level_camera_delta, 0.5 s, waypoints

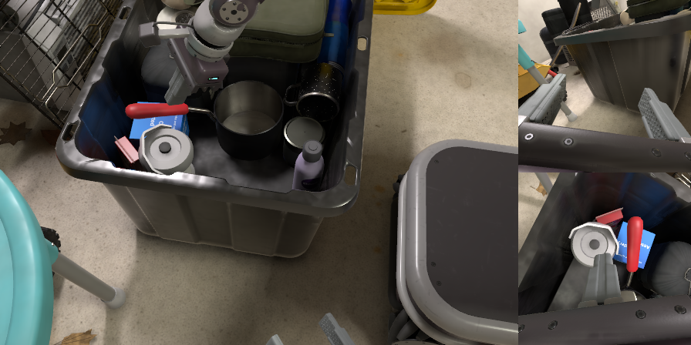R -131 635 547, -45 89 -3, -43 -20 88, 0. L 71 742 187, -50 7 87, 80 43 42, 94. Camera 1065, 1 85 53, 100 -1 0

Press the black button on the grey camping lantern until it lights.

R500540500 L500540500500500500500
